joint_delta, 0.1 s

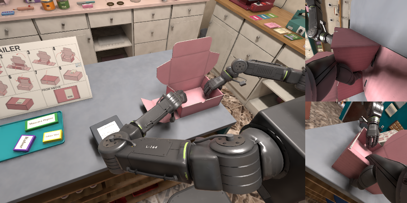R joints 57 49 -72 98 95 -57 -48, 479 -128 15, 2 2 -100, 8 100 2, 19, tips 12 25 104, 17 56 104, 3 57 105, -11 54 103, -24 54 92. L joints 49 49 -75 115 37 -35 -29, 504 77 24, 67 -1 -74, 0 100 -1, 0, tips 13 -35 103, 17 -45 105, 3 -42 105, -11 -39 102, -23 -40 91. Torso joints 736. Base. Camera 3 441 685, 60 -28 -75, -37 -93 5

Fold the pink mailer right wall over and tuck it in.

R509506501510502483517488t502511497i500496499m500498499r500498500l501500500 L494501503501489503504500t506463474i498524487m501510494r502506497l501500500 B500500500
